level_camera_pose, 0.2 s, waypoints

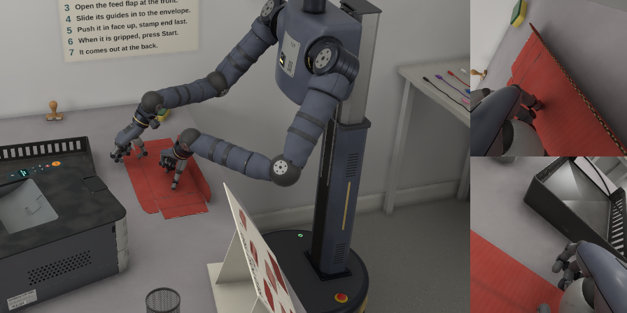R -317 1155 1893, 9 99 4, -94 10 -32, 29, tips 16 17 107, 16 78 107, 6 44 74, -10 40 66, -22 39 60. L -172 1164 1809, -26 96 -10, 29 -2 -96, 61, tips 10 4 125, 11 -100 125, 6 -45 63, -10 -43 57, -22 -42 51. Base. Camera 1176, 2 51 86, 100 -3 0
R421789723509599504406510468029t500500500i500500500m500500500r500500500l500500500 L457791702474596490529498404061t500500500i500500500m500500500r500500500l500500500 B500500500

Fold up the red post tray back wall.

R421791723510599503406510468029 L458795702477596488528495404046t504492502i504510503r500500501
